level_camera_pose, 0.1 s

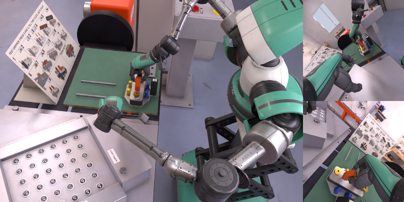R 3 822 892, -6 100 1, -99 -6 10, 8, tips 15 31 124, 15 62 125, 7 45 63, -10 43 56, -22 42 51. L -67 772 637, -1 98 21, 2 21 -98, 67, tips 15 -6 125, 24 -88 126, 6 -88 125, -10 -40 66, -21 -39 59. Base. Camera 951, 5 73 68, 100 -7 0
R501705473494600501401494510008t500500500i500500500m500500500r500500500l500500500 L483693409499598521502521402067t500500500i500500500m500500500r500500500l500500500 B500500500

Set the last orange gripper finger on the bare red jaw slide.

R501707473494600501401494509000t502517495i503484495r500499500 L483693409499598521502521402068l500500499
